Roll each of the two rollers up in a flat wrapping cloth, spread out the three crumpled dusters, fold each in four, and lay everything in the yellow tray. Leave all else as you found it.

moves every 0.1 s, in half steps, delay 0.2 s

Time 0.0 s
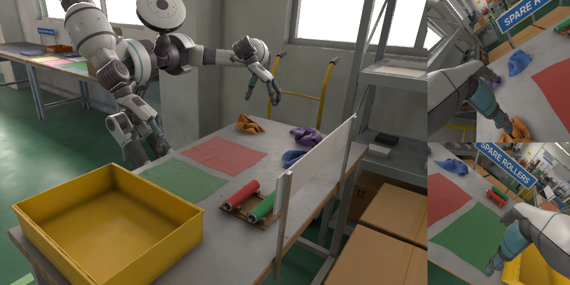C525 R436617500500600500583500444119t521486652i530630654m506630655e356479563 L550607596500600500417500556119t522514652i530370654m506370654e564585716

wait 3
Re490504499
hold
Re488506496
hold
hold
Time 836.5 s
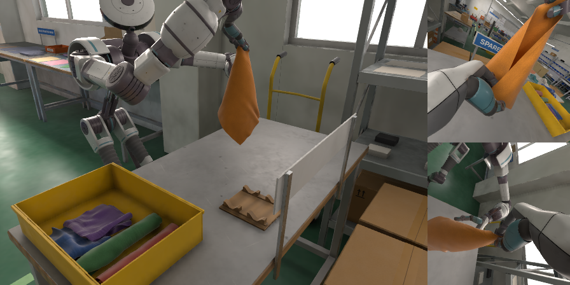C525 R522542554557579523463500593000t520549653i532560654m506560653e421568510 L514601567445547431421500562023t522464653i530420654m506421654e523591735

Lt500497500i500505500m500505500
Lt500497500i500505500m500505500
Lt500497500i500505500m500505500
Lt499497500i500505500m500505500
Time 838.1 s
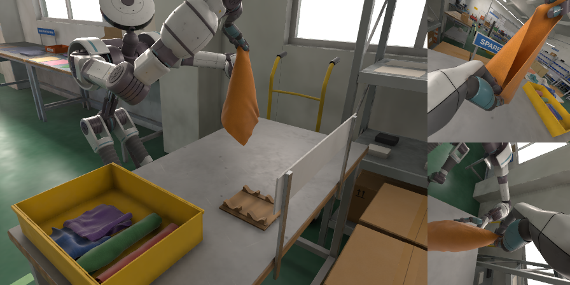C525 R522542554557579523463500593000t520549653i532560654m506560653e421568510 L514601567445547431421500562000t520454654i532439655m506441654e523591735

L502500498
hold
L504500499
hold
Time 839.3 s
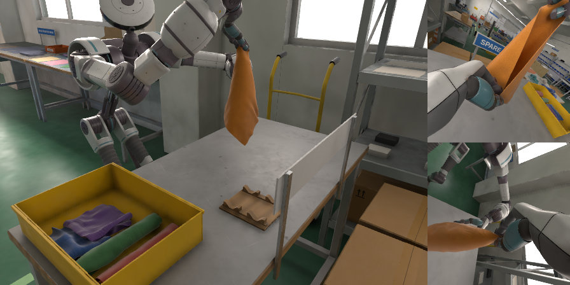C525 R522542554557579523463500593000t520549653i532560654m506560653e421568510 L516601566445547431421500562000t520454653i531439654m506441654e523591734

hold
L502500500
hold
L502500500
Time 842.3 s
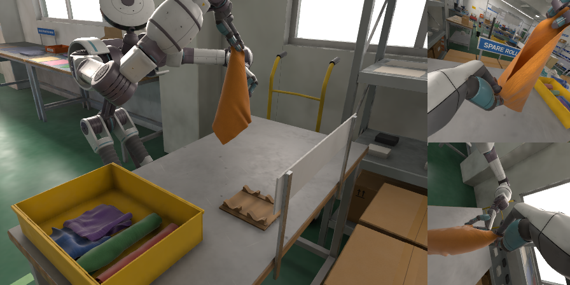C525 R517542554553585499502500600000t520549653i532560654m506560654e411566503 L520596575450562439422500563000t520454653i531439654m506441654e522584739

R488500500503528508500 L508484517509500491500
R488500500503528508500 L506484517509502491500
R488498502503528506500 L504482517509502491500e500478500
R488498502503528506500 L504482517511502491500
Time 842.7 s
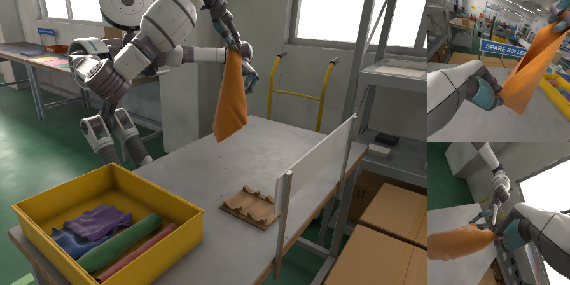C525 R513542554546588489525500597000t520549653i532561654m506560654e407564501 L522593579454569444423500563000t520454653i531439654m506441654e522581740

R488500500503528506500 L504484517511502491500
R488502500503528506500 L506488517509502491500
R490502501503528506500 L506486515509500491500
R490502501503528506500 L504486515509500493500
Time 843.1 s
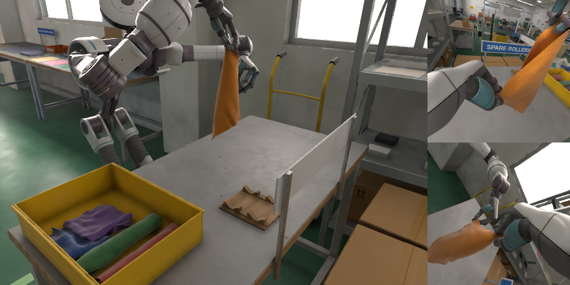C525 R511542554539590482542500591000t521549653i532561654m506560654e404561499 L522590583457575449424500564000t520454653i531439654m506441654e522577740

R488504500503528505500 L504488515509502493500
R488506500505530505500 L504488515509502491500
R488510500505530505500e483486494 L502488514509502491500
R488512498505528505500 L502490512509502491500
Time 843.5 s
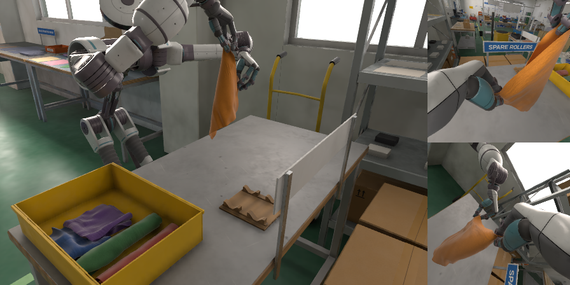C525 R508543554531592477559500580000t521549653i532561655m506560654e401558498 L524588586461580454424500565000t520453653i531439654m506441653e522575740

R488512500505528505500 L502492512509502491500
R488510500505528505500 L502490512509500491500
R488512498505528505500 L500492512511500491500
R488514498506528503500 L500492512511502491500
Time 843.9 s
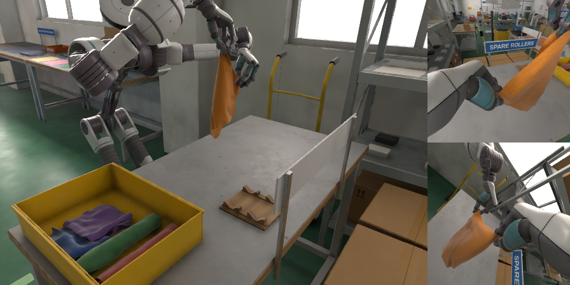C525 R505545554522594475575500566000t521549653i532561655m506560654e398556497 L524586589465585460425500566000t520453653i531439654m506441653e523573740

R488514498508528503500 L500492512509502491500
R488516500508528503500 L503492510509502493500
R488516498506530503500 L501492510509502491500
R488516498506528503500 L501490510509500491500
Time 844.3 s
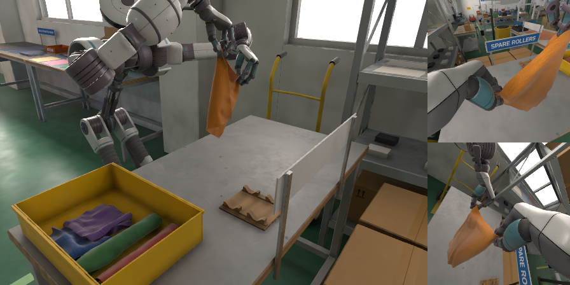C525 R502548554513596476588499547000t521549653i532561655m506560654e396555496 L525584593471590467425500566000t520453653i531439654m506441653e523572738

R488516498508528503500e488492496 L499492510509500491500e503486492
R488516498508528503500 L499492508509502491500e503484490
R488516498506528501500 L497490508509502491500e504484488
R488518498506528501500 L497490508509502491500
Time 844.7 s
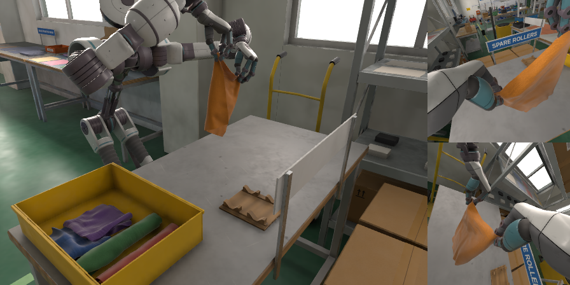C525 R499552554506598479596500528000t521549653i532561655m506560654e394555495 L525582595476593473426500567000t520453653i531439654m506441653e524570737

R486518500508530501500 L497490508509502491500
R486520498508530501500 L497492506509500491500
R488518498506528499500 L497492506509500491500
R486520496506528499500 L495492503509502491500
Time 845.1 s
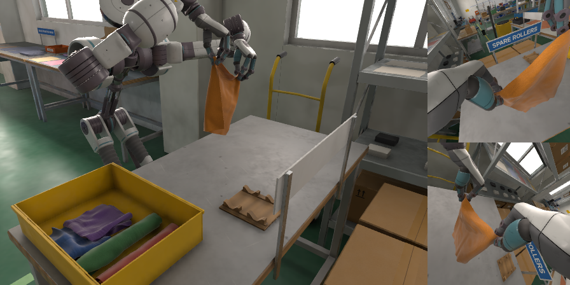C525 R497555553502598482599500510000t521549653i532562655m506560654e392554494 L525581597481596479426500568000t519453653i531439654m506441653e525567735

R486520498508528499500 L494490503509502491500
R486520498508528499500 L492490503509502491500
R486520498506528499500 L492490501509500491500
R486520498506528499500 L492490501509500491500
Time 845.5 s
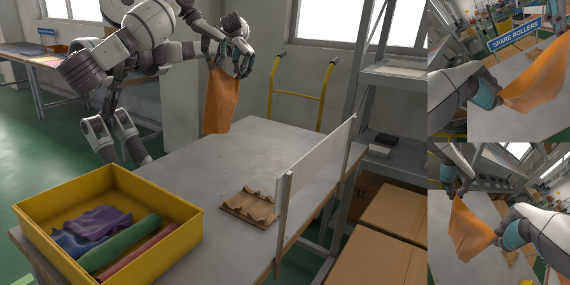C525 R494559553499599488599500489000t521549653i532562655m506559653e390555494 L524579598487598486427500568000t519453653i531439654m506441653e526565732

R486522498506530499500 L490488499509502491500
R484526498506530497500 L490490499509502491500
R480532499506528497500e487510494 L490490499509502493500
R476538499506524499500e479510491 L490492499509500493500
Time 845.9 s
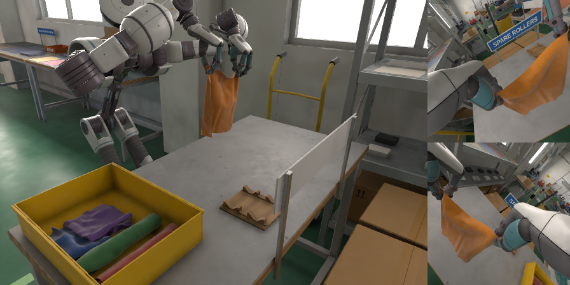C525 R491564553498600495594500466000t522549653i532562655m506559653e389557493 L523577599494600493427500569000t519453653i531439654m506441653e527562728

R474538498504520499500e479514491 L490494497507500493500
R480530499502514498500 L494494497505500495500
R486524498502508500500 L498496500e501492494
R494512501500504500500 L500498500502502498500e500492500
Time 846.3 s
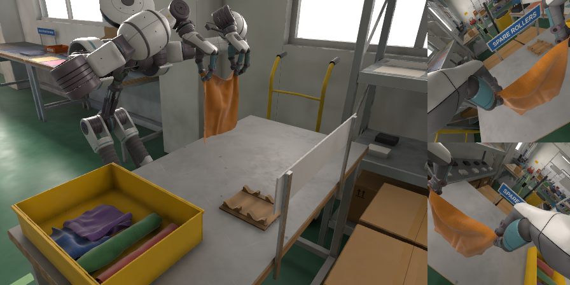C525 R486571553500600499587500450000t522549653i532562655m506559653e385559492 L521575599499600499428500569000t519453653i531439654m506441653e529560723

Le500496502
L500500500500500500500
L500498500
hold
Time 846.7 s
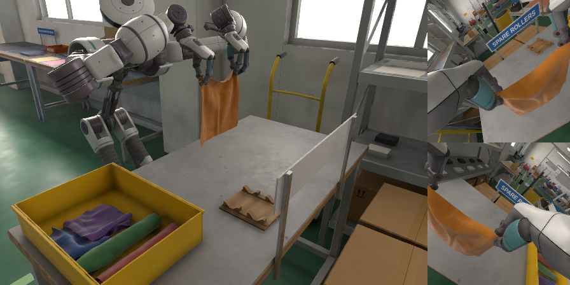C525 R484575553500600500585500447000t522549653i532562655m506559653e384561491 L520575599500600501428500570000t519453653i531439654m506441653e529559722

hold
hold
hold
hold
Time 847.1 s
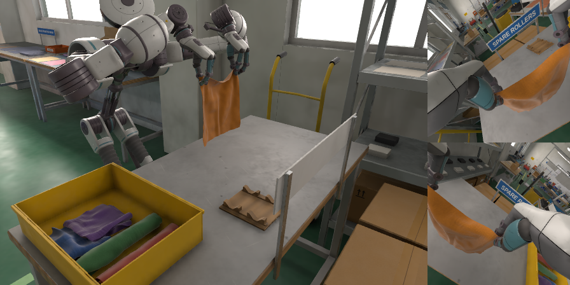C525 R484575553500600500585500447000t522549653i532562655m506559653e384561491 L520575598500600500428500570000t519453653i531439654m506441653e529559722

hold
hold
hold
hold
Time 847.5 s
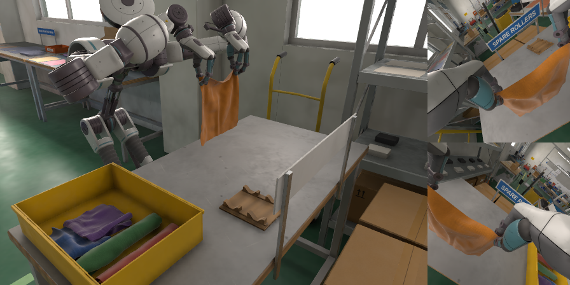C525 R484575553500600500585500447000t522549653i532562655m506559653e384561491 L520575599500600500428500570000t519453653i531439654m506441653e529559722

hold
hold
hold
hold
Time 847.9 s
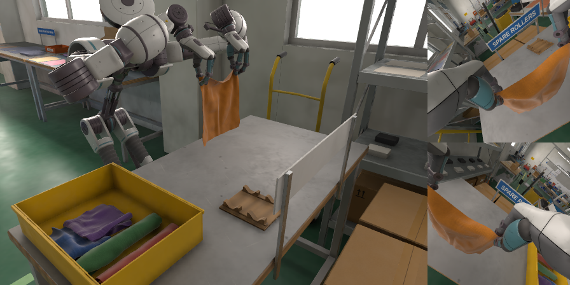C525 R484575553500600500585500447000t522549653i532562655m506559653e384561491 L520575599500600500428500570000t519453653i531439654m506441653e529559722

hold
hold
hold
hold
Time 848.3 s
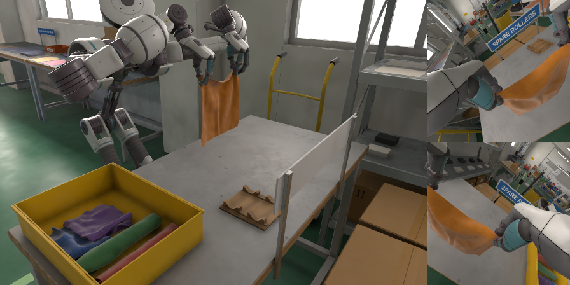C525 R484575553500600500585500447000t522549653i532562655m506559653e384561491 L520575599500600500428500570000t519453653i531439654m506441653e529559722

hold
hold
hold
hold
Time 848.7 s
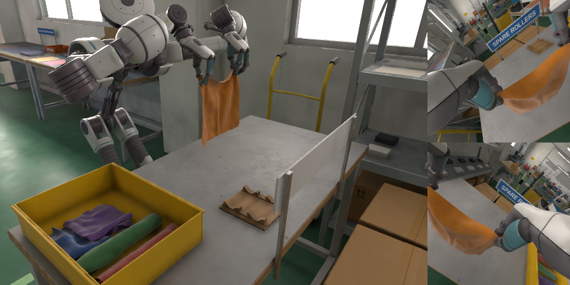C525 R484575553500600500585500447000t522549653i532562655m506559653e384561491 L520575599500600500428500570000t519453653i531439654m506441653e529559722

hold
R498508498 L500510502
R497518495500502500500 L501520504500498500500
R495530493502504500500 L505530505500496500500
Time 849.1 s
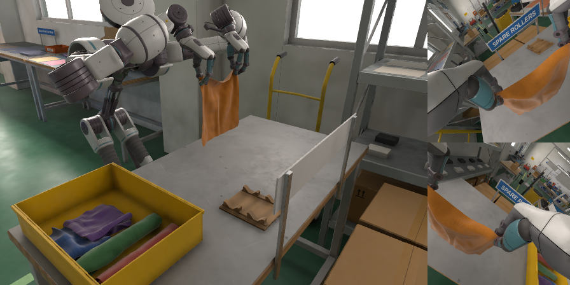C525 R484575553500600500585500447000t522549653i532562655m506559653e384561491 L520575599500600500428500570000t519453653i531439654m506441653e529559722

R497536492500506500500 L509536505500496500500
R506538485 L514538498500496500500
R517536480500502500500 L524536487
R526534475 L529532478
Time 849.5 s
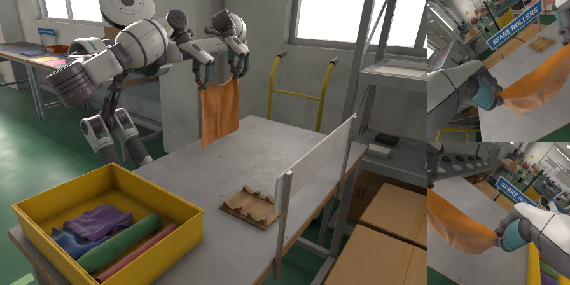C525 R484580551500600500583500445000t522549653i532562655m506559653e382564490 L521580599500600500427500568000t519453653i531439654m506441653e528561724

R530530472 L532530474
R532528472 L532530476e503508490
R532528476 L532528476e503506490
R529528478 L530528476
